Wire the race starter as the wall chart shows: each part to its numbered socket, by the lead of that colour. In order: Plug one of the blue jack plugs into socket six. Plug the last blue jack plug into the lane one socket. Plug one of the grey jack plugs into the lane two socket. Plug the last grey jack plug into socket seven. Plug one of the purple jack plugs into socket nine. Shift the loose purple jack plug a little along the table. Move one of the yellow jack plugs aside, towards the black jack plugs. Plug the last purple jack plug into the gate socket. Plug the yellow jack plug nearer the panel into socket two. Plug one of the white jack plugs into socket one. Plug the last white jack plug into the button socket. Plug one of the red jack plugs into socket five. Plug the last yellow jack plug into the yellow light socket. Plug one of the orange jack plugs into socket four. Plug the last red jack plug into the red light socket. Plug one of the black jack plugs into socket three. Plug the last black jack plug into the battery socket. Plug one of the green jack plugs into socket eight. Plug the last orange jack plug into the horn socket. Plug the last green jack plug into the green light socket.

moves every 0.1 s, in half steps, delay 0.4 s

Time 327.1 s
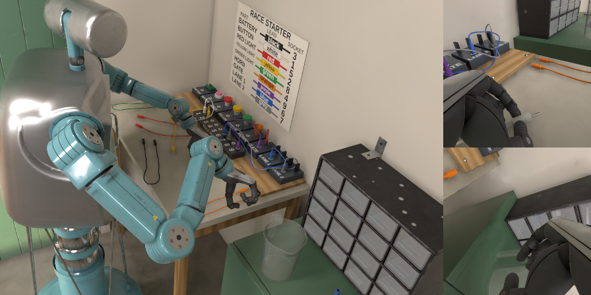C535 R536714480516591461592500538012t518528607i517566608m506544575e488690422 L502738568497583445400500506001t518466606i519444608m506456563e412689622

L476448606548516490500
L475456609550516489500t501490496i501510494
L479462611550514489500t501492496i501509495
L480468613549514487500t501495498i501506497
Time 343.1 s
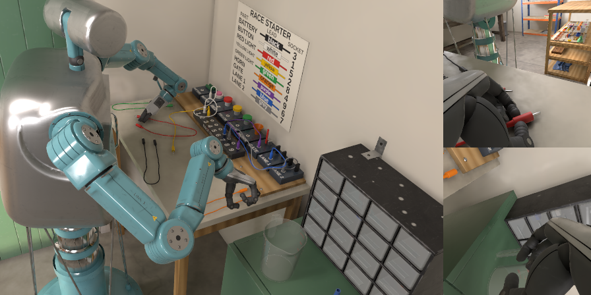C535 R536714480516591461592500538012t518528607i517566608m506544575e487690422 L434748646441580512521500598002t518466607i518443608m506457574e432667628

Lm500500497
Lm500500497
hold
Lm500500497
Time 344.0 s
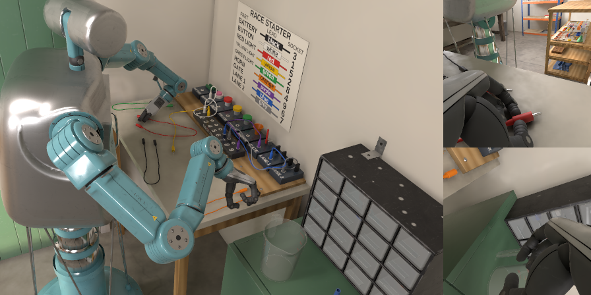C535 R536714480516591461592500538012t518528607i517566608m506544575e487690422 L434749646442580512521500598000t519465605i520444607m507457566e432667628

L539428491496472479500t501497499m500499499
L550426489496458469500t501496498
L558432486499452462500t501495497i501505497
L562440486503450460500t500493497i501506497
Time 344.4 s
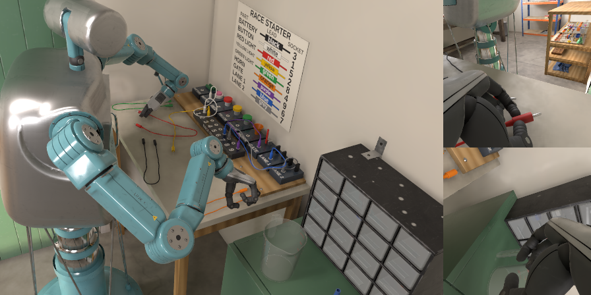C535 R536714480516591461592500538012t518528607i517566608m506544575e487690422 L437741646442581512520500598000t518465606i519444608m507456563e430663631

L562448486505450461500i501507497
L563454483507450460500t501492496i502508496
L563460480512448459500t501491496i502509495
L563464480516448463500
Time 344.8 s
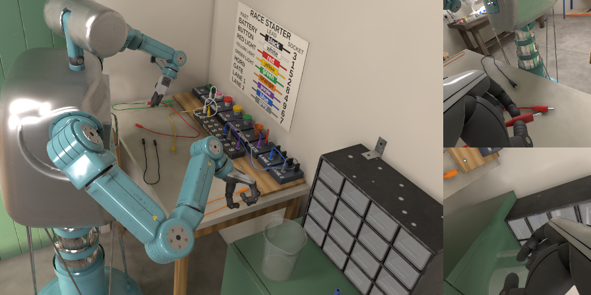C535 R536714480516591461592500538012t518528607i517566608m506544575e487690422 L449726643462593497489499599001t518465606i519444607m507455562e417652636

L565468479519448464500t501490495
L567474478523450466500
L567476478527450468500
L561480477526454471500
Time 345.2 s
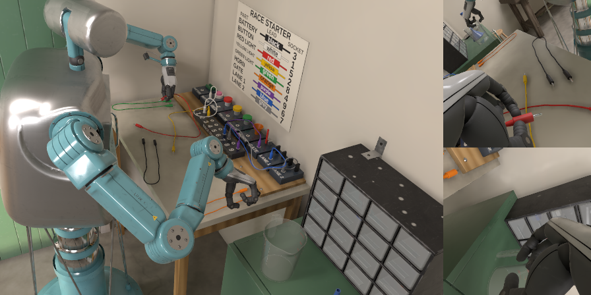C535 R536714480516591461592500538012t518528607i517566608m506544575e487690422 L463717639492600496453500588001t518465606i519444608m507455562e400647637

L553486480522460476500
L547490481523466480500
L547492481522468483500
L546496479522468486500
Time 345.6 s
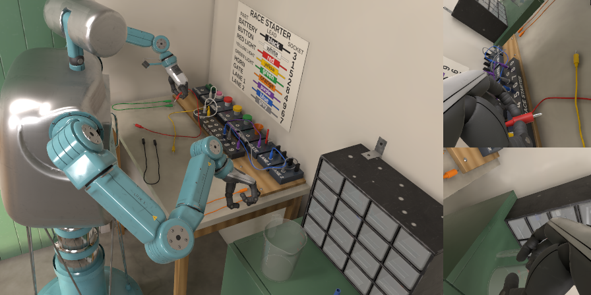C535 R536714480516591461592500538012t518528607i517566608m506544575e487690422 L478711635513598516424500565001t518465606i519444608m507455562e388645636

L547498481523468487500
L555498481528464489500
L565500479535456487500e621508502
L573506476540450488500e655514490
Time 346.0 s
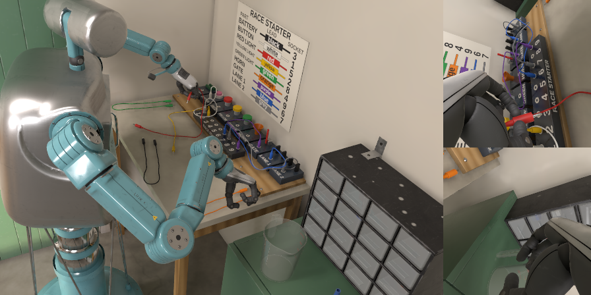C535 R536714480516591461592500538012t518528607i517566608m506544575e487690422 L489709632519591536410502543001t518465606i519444608m507455562e389645636

L578510478542450492500
L576528477541450497500
L572542479542450502500
L559556481533462503500
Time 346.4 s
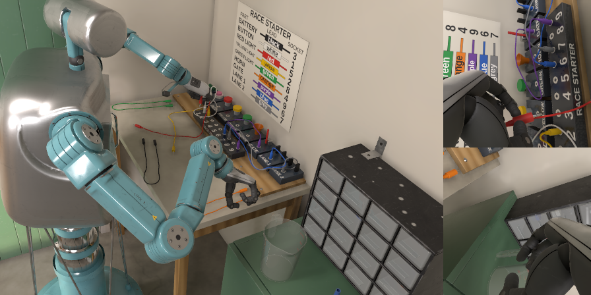C535 R536714480516591461592500538012t518528607i517566608m506544575e487690422 L501708629512579560401503516001t518465606i519444608m507455562e406647637

L540564484518480502500
L521558491
L506542498
L503524501t501491496e508506490
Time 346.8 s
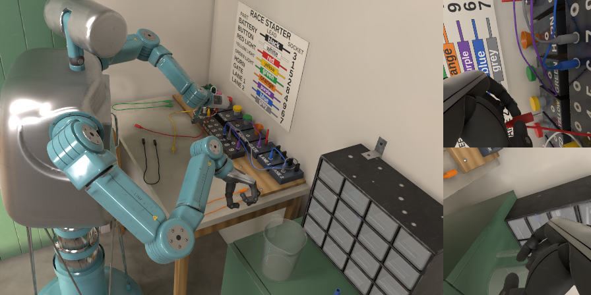C535 R536714480516591461592500538012t518528607i517566608m506544575e488690422 L516714625488558581402506481001t518465606i519444608m507455562e443655626

Lt501494498i500506497
L500502500t501495499i500505498
Lt501495498
hold
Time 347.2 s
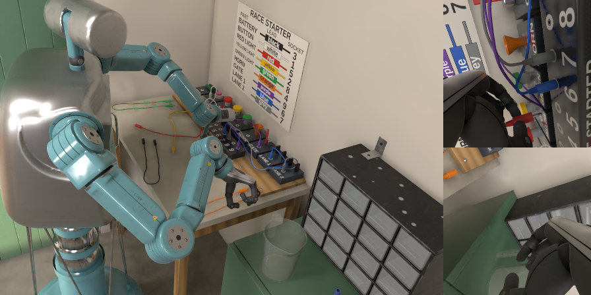C535 R536714480516591461592500538012t518528607i517566608m506544575e488690422 L520724623483554583403506476001t518465606i519444608m507455562e453663616

hold
hold
L499502498
L498504497498500501500
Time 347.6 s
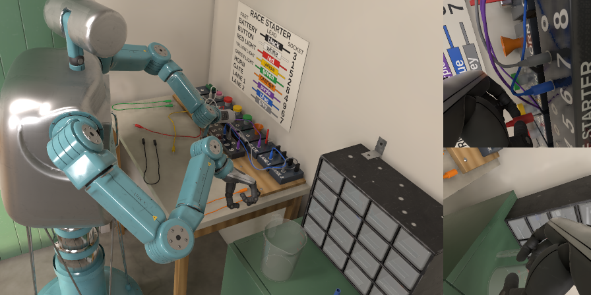C535 R536714480516591461592500538012t518528607i517566608m506544575e487690422 L520725623483554583403506476001t518465607i518444608m507455562e454663616

L498504494496500501500
L499502496496500501500
hold
L499500498
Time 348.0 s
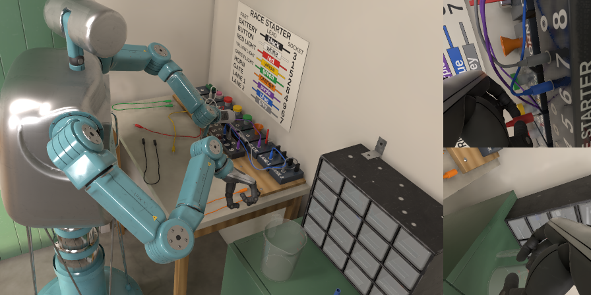C535 R536714480516591461592500538012t518528607i517566608m506544575e487690422 L520725623483554583403506476001t518465606i518444608m507455562e454663616

hold
L500500500
Li501505497
L500504500t500494497i501506496
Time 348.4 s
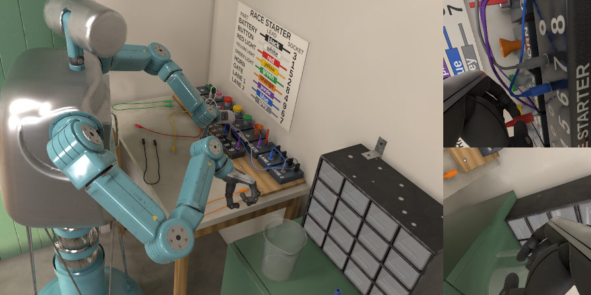C535 R536714480516591461592500538012t518528607i517566608m506544575e487690422 L520726622483556581403505476001t518465606i518444608m507455562e453663616

L500508500
L502510499i501506497
L502510499
L500510500
L500508500
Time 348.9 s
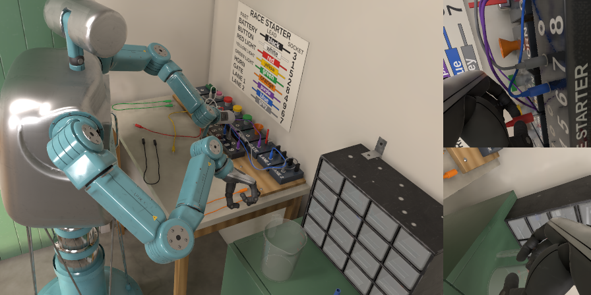C535 R536714480516591461592500538012t518528607i517566608m506544575e487690422 L520726622483556581403505476001t518465606i519444608m507455562e453663616

L500508500
L500508500
L498508501
L498508501
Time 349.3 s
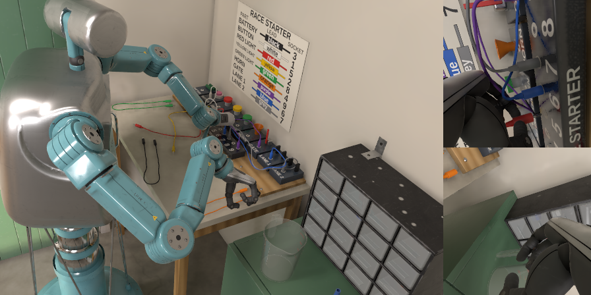C535 R536714480516591461592500538012t518528607i517566608m506544575e487690422 L520728622483556581403505476001t518465606i519444608m507455562e454665615

L498510501
L497512499
Lt501492497i502508496
Lt502491496i502509495
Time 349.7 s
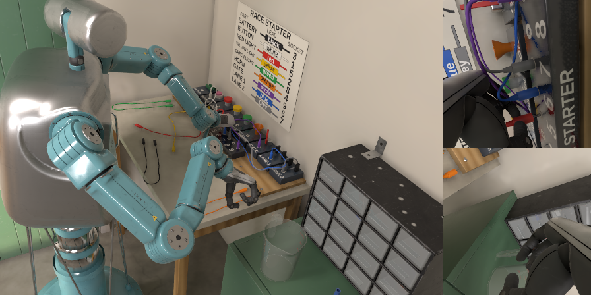C535 R536714480516591461592500538012t518528607i517566608m506544575e487690422 L520730622483556581403505476001t518465606i518444608m507455562e454666615

Lt502490495i502510494
Lt502489494i502511493
L498508501t502486492i502514491
L496512501t502485491i501515490
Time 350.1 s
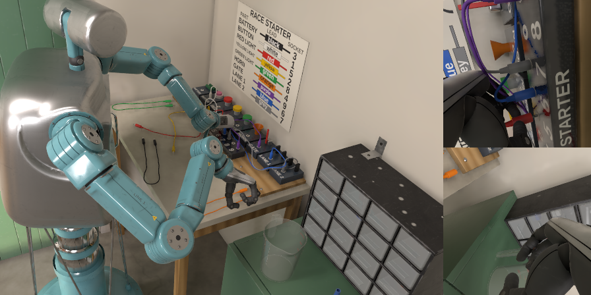C535 R536714480516591461592500538012t518528607i517566608m506544575e487690422 L520731622483556581403506476000t517465606i519444608m507455562e454666614

L493514500
L494514502t503485492i501516490
L494518502
L496520501
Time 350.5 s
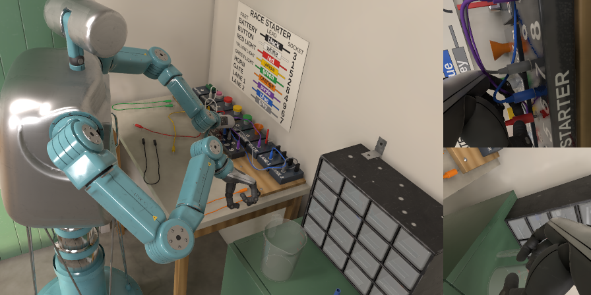C535 R536714480516591461592500538012t518528607i517566608m506544575e487690422 L520731622483556581403506476000t517464606i522443609m507455562e454667614

L494522502
L493524500
L493524500
L494520502501500504500
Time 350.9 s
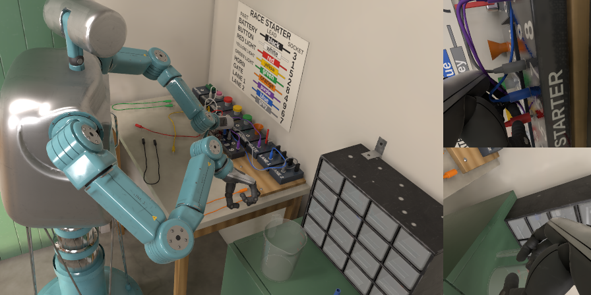C535 R536714480516591461592500538012t518528607i517566608m506544575e487690422 L520732622484556581403506476000t516464605i519443609m507455562e454667614

L493514500
L497506499
L500500500
L500498500
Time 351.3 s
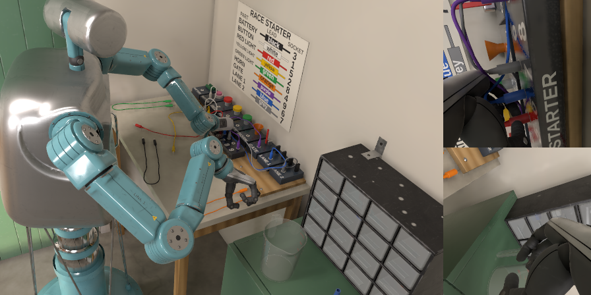C535 R536714480516591461592500538012t518528607i517566608m506544575e487690422 L520734622484556581403507476000t515463605i519443609m507455562e454668614

hold
hold
Lt503487492i502515490m500500501
Lt502495497i501506495m500501505
Lt501505501i499495498m500503508
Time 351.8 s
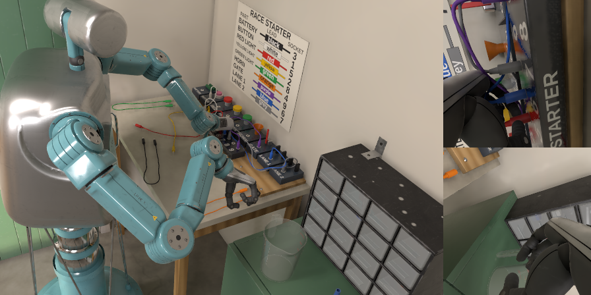C535 R536714480516591461592500538012t518528607i517566608m506544575e487690422 L520734622483556581403505476000t516463606i519443609m507455562e454668614

Lt501507500i499491499m500501507
Lt500509501i498491500m500500506
Lm500499505
Lt500503500i499499500
hold
L501498497
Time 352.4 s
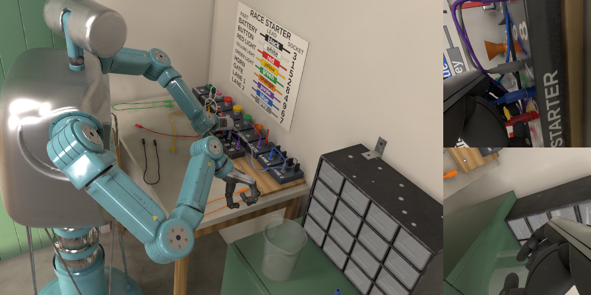C535 R536714480516591461592500538012t518528607i517566608m506544575e487690422 L519733622483556581403505476004t517467606i519438607m507457570e454668614

L502494492
L504484483
L507468474e513482494
L507450474
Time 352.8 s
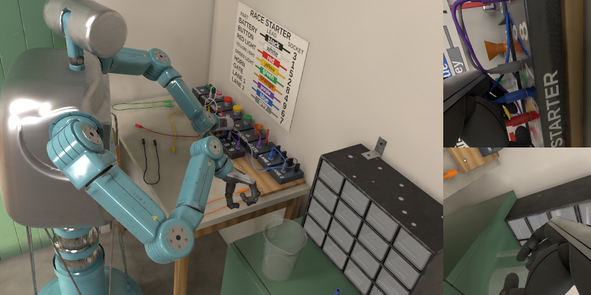C535 R536714480516591461592500538012t518528607i517566608m506544575e487690422 L519733622483556581403505476013t517473606i517434608m507456574e454668614

L504436483
L491436494487500499500
L476444496465502494500
L458460498449506491500
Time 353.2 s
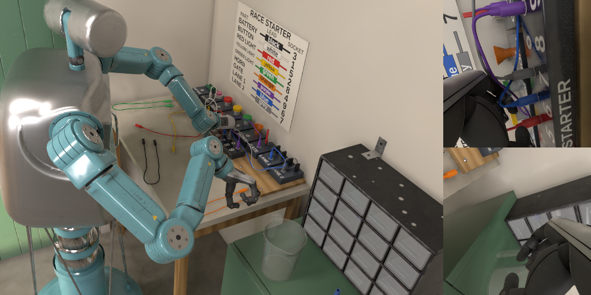C535 R536714480516591461592500538012t518528607i517566608m506544575e487690422 L521728618483556581403505476013t517473606i517434608m507456575e455666613

L444478498437508488500e399466573
L437490498435508488500
L433500496433506489500
L430506495432508491500
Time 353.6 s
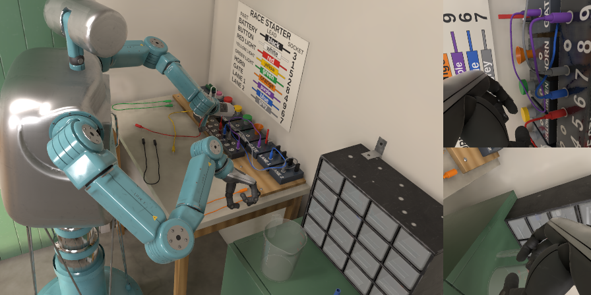C535 R536714480516591461592500538012t518528607i517566608m506544575e487690422 L517716616486569571403504477013t517473606i517434608m507456575e451659619

L429514494431508493500
L428522492431508493500
L427530490429510494500
L436530494438508493500
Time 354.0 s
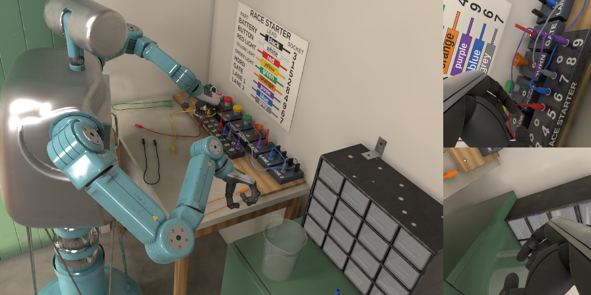C535 R536714480516591461592500538012t518528607i517566608m506544575e488690422 L504715613496595532402502481013t517473606i517434608m507456575e427653634

L456528498455504493500
L469526496467502497500
L472526494473502499500
L472526494473504499500
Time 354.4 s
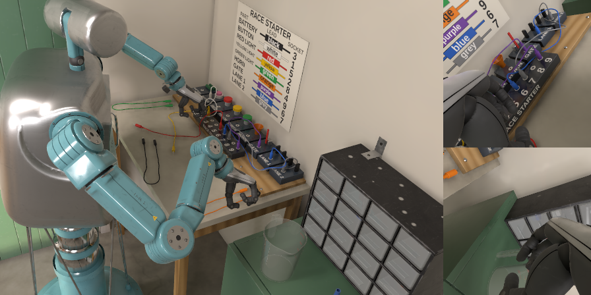C535 R536714480516591461592500538012t518528607i517566608m506544575e488690422 L489720609502598482401499488013t517473606i517434608m507456575e401649637

L471532492475504497500
L475540490477502498500
L475548488478502500500
L475550488480504499500
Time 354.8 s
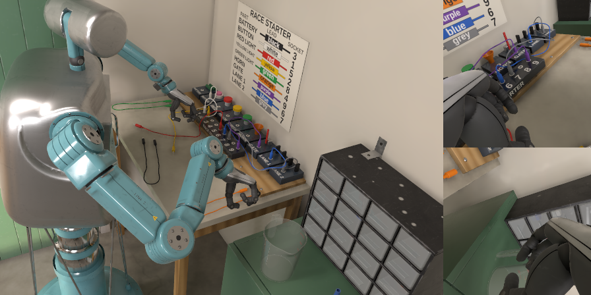C535 R536714480516591461592500538012t518528607i517566608m506544575e488690422 L482726607503591459400500491013t517473606i517434608m507456575e394648637

L485546488487502499500
L493538490
L498522494
hold
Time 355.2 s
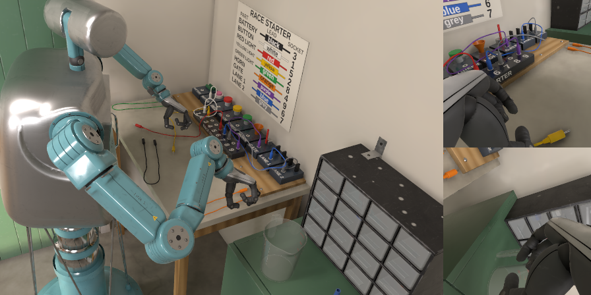C535 R536714480516591461592500538012t518528607i517566608m506544575e488690422 L476734604503583444400499493013t517473606i517434608m507456575e395650637

hold
hold
hold
L501502490
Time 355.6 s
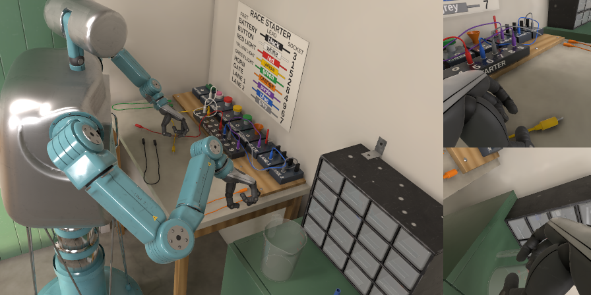C535 R536714480516591461592500538012t518528607i517566608m506544575e488690422 L475741602503580440400499494013t517473606i517434608m507456575e397654636

L503504479
L504510469501502502500
L502514463
L503520465
L502526470e504528495
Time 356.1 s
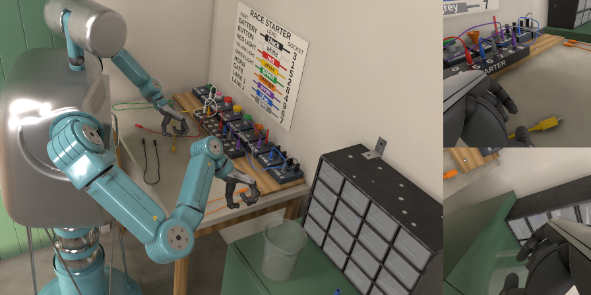C535 R536714480516591461592500538012t518528607i517566608m506544575e488690422 L475741602503580441400499494013t517473606i517434608m507456575e398654636

L500522481
L499518491
L503512498
L500512500
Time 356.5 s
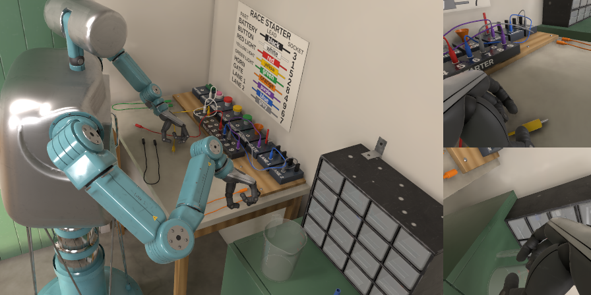C535 R536714480516591461592500538012t518528607i517566608m506544575e488690422 L476744595502581441400499495013t517473606i517434608m507456575e400657636

hold
hold
hold
Lt500495501i500504501
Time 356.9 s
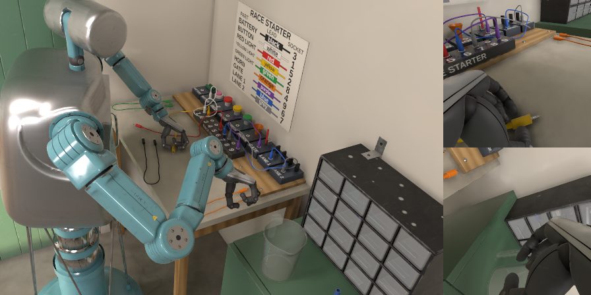C535 R536714480516591461592500538012t518528607i517566608m506544575e487690422 L476748592502581441400499494013t517473606i517434608m507456575e400661635

hold
Lt500496500i500505500
Li501505500
Lt500498500i501505500
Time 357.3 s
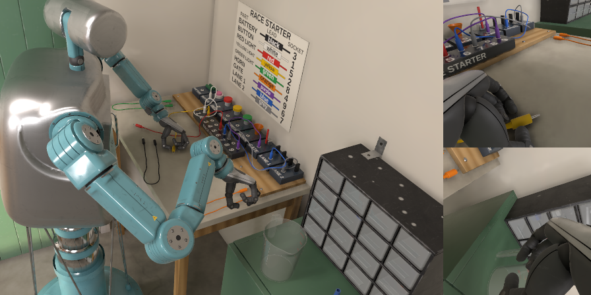C535 R536714480516591461592500538012t518528607i517566608m506544575e487690422 L476748592503581441400499495013t517473606i517434607m507456575e400662635

Lt500498500i501505500
Lt499497500i500505500
Lt500501500i499500500
Lt500498498i500502498m500500499
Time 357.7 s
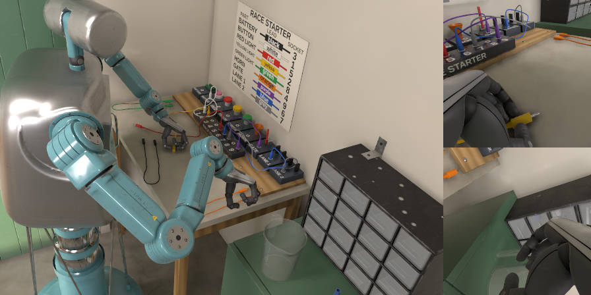C535 R536714480516591461592500538012t518528607i517566608m506544575e487690422 L476748592503581441400499494005t518468606i518439608m507456575e400662635

Lt500494497i501505497m500500497
Lt501491496i502508496
Li501507497m500500497
Lt500491496i501508496m500500497
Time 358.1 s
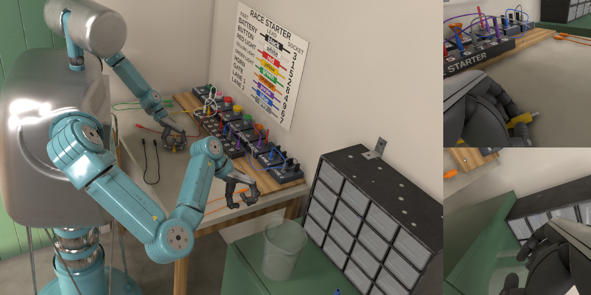C535 R536714480516591461592500538012t518528607i517566608m506544575e487690422 L476748592502581441400499494002t518467607i518443608m507456575e400662635

L500502500m500500497
Lm500500497
Lm500500497
hold
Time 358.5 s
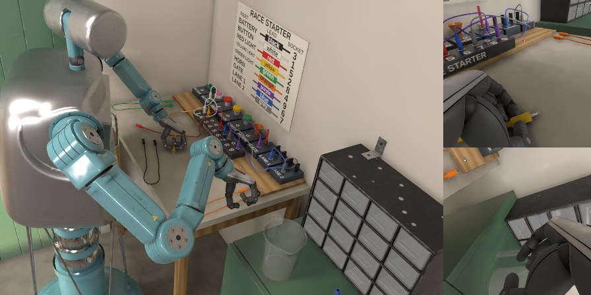C535 R536714480516591461592500538012t518528607i517566608m506544575e487690422 L476749592502581441400499494000t518466605i519444607m507456571e400662635

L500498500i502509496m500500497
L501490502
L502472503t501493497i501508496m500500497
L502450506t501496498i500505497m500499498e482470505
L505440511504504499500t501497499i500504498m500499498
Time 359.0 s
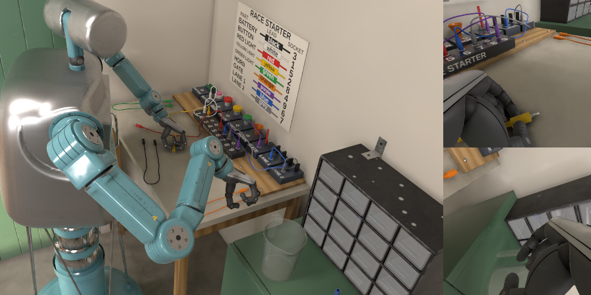C535 R536714480516591461592500538012t518528607i517566608m506544575e487690422 L476748592502581441400499494000t518465605i519444607m507456567e400662635

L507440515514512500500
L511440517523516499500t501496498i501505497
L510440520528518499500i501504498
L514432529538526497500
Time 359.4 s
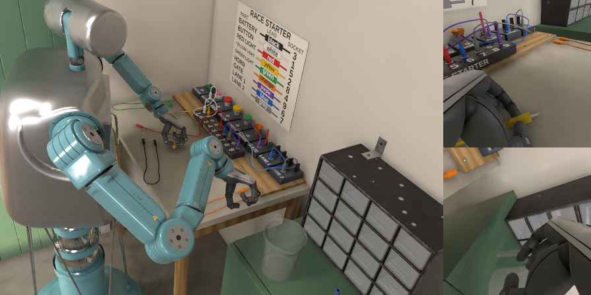C535 R536714480516591461592500538012t518528607i517566608m506544575e488690422 L476742593502581441400499494000t517465606i519444608m507456563e399658636

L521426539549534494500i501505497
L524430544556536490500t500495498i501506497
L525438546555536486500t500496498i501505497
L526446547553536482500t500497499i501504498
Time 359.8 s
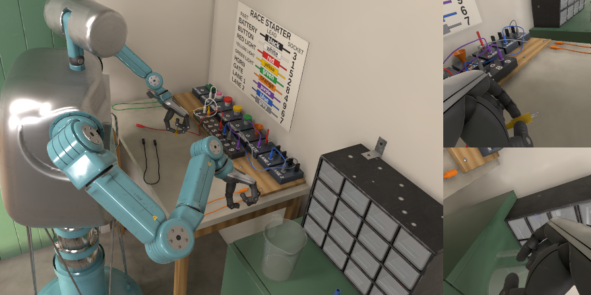C535 R536714480516591461592500538012t518528607i517566608m506544575e487690422 L478730597497589454400500505001t518466606i519444608m507455562e395650637

L528454546551538479500
L531462547549538476500
L534470549546536472500
L539478553545536466500
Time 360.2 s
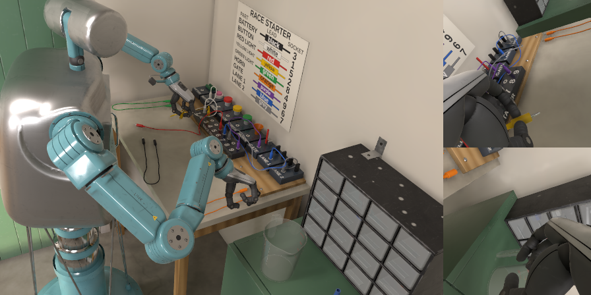C535 R536714480516591461592500538012t518528607i517566608m506544575e487690422 L482715608498600493405500530001t518466606i519444608m507455562e394647637

L543486555543536463500
L549498557538536463500t500496498
L553506556534534464500
L548512548525526469500
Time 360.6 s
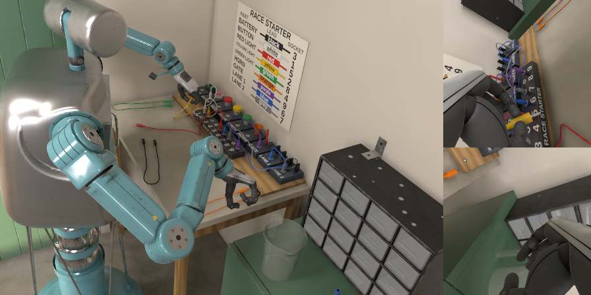C535 R536714480516591461592500538012t518528607i517566608m506544575e487690422 L490706619518594527417500556001t518466606i519444608m507455562e394646637

L541516538516518477500t501495498i501505497
L537518531514516481500t500496498
L536518529513514484500t500497499i500504498
L541520530513512484500
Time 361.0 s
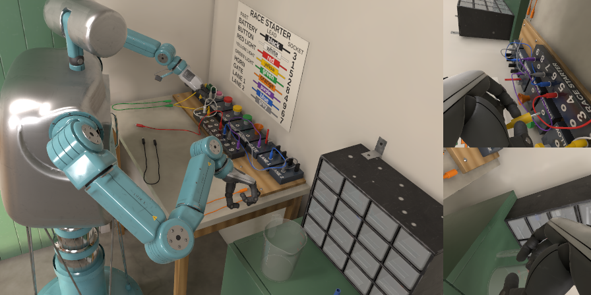C535 R536714480516591461592500538012t518528607i517566608m506544575e487690422 L502705632551575542435502576001t518466606i519444608m507455562e395647637

L562534536511512483500
L578550542509512485500e570604476
L573556536t500496498i501504497e571600466
L557552525t500495498i501505497
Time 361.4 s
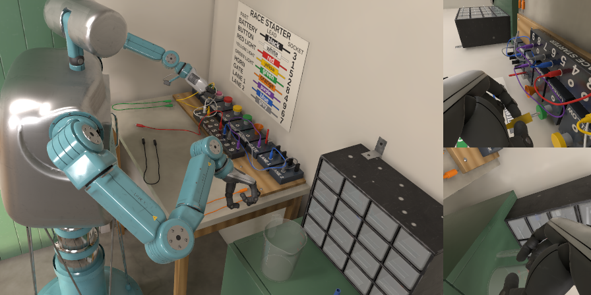C535 R536714480516591461592500538012t518528607i517566608m506544575e487690422 L511708639567561542445502584001t518466606i519444608m507455562e400651637

L540530514t500494497i501506496
L524518508t501493497i502507496
L511508502t501494497
Lt501497499i501504498
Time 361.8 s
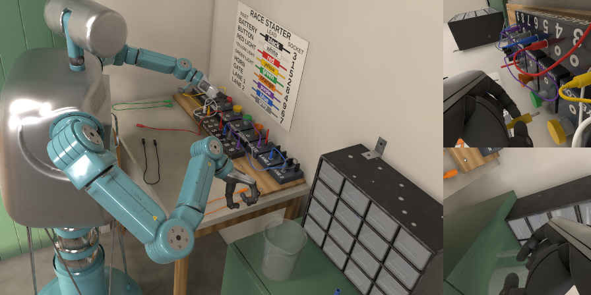C535 R536714480516591461592500538012t518528607i517566608m506544575e488690422 L526717647575552540452503588001t518466606i519444608m507455562e414669632

Lt500497499
L500500500
Li500504497
hold
